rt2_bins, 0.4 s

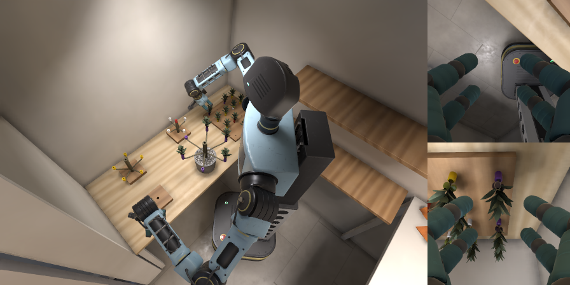R 328 -505 134, -26 -33 -91, 78 -62 0, 47, tips 19 -32 131, 19 31 131, -19 31 131, -19 -31 131. L 430 244 194, 0 0 -100, 0 -100 0, 39, tips 19 27 131, 19 -28 131, -19 -28 131, -19 28 131. Base. Camera 180 474 1201, 5 -55 -83, -99 -11 1

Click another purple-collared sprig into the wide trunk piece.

0 120 117 98 128 128 128 148 128 128 128 128 128 128 128 128 128 128 128 128 128 128 128 128 128 128 166 128 128 128 128 128 128 128 128 128 128 128 128 128 128 128
